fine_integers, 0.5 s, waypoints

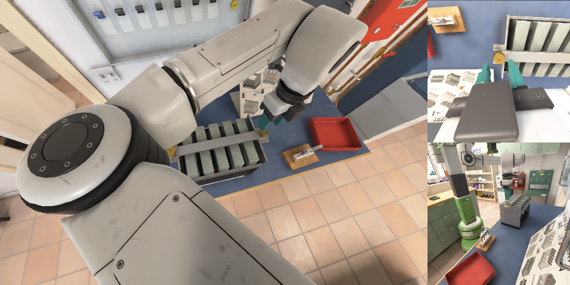R 731 37 286, 0 1 -100, -46 89 1, 41. Camera 502 197 649, 41 1 -91, 3 -100 0
73100,3688,28580,-7474,30481,146,4087

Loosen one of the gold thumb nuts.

72948,3864,23538,-7485,30491,83,4087
